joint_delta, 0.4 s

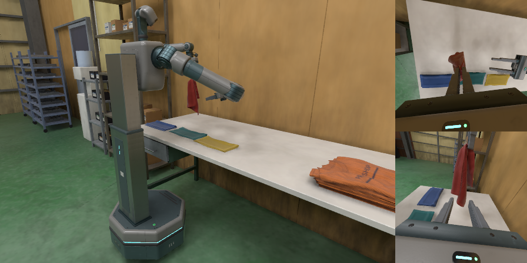R joints 46 50 -62 98 -48 49 -79, 568 -103 1054, 0 95 -31, 100 0 0, 47. L joints 101 35 -91 106 103 -83 -96, 578 109 1201, 0 -17 -99, 23 -96 17, 8. Torso joints 853. Base. Camera -791 -1391 1356, 66 69 -30, 72 -69 -1

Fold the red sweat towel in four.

L500500500500500500501497 B500500500
